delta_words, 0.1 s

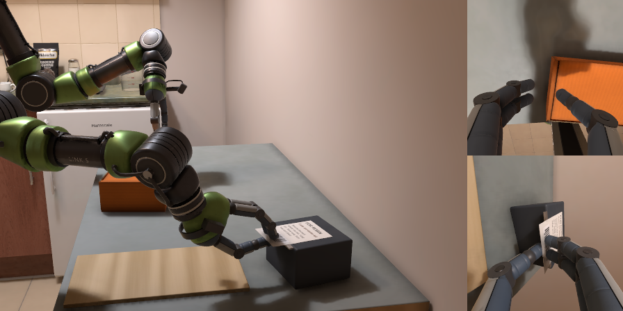R 53 364 788, 85 42 33, 39 -91 15, 0, tips 0 -9 146, 12 8 148, -12 8 147. L -206 303 1337, 4 100 1, -1 1 -100, 30, tips 0 24 145, 12 -23 146, -12 -23 147. Base. Camera 444, 0 27 96, 100 0 0

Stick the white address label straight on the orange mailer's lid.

R left 17 up 8 near 6 tipaway 0t500508495i500494496m500494496 L right 0 close 1t500500500i500500500m500500500 B500500500
